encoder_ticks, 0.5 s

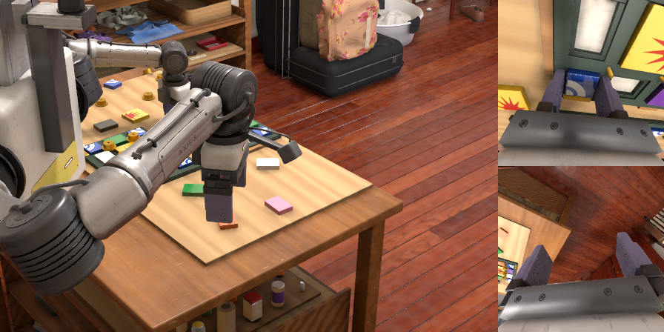R joints 113 45 -87 107 112 -104 66, 460 -202 358, 0 0 -100, 0 -100 0, 94. L joints 105 129 -113 104 78 -82 28, 127 691 35, 0 0 -100, 76 -65 0, 46. Torso joints 229. Base. Camera 684 -1209 991, -16 86 -49, 98 18 -1
3338,2557,1063,3266,3324,868,2794,94,3246,3511,764,3236,2936,1114,2369,46,229,0,0,2048

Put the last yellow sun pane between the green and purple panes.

3338,2558,1063,3266,3324,868,2793,94,3209,3582,877,3254,2965,1045,2312,72,229,0,0,2048
